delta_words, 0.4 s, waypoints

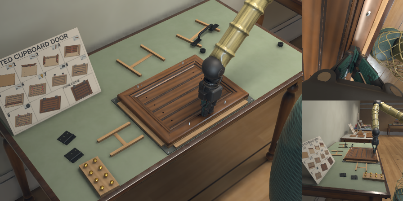R 240 1310 1265, 0 100 0, 62 0 -78, 0. Base. Camera 1361, 1 70 71, 100 -1 0

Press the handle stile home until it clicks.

R down 9 open 1 B500500500
